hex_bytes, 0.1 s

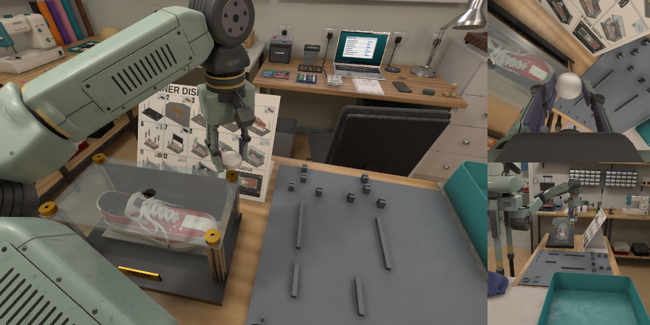R -28 300 363, 1 100 0, 90 -1 43, 45. Base. Head 9 41. Camera 534, 0 66 75, 100 0 0

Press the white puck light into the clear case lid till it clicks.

8506E07B4800800800B26800800800800800
